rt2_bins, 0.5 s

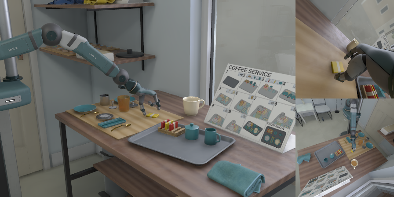R 288 726 42, 13 16 -98, 21 96 18, 41, tips 15 9 124, 15 85 125, 6 44 74. Base. Camera 1595 -168 586, -80 53 -29, 56 83 -2

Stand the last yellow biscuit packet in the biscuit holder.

0 131 126 129 139 179 77 147 128 128 128 128 128 128 128 128 128 128 128 128
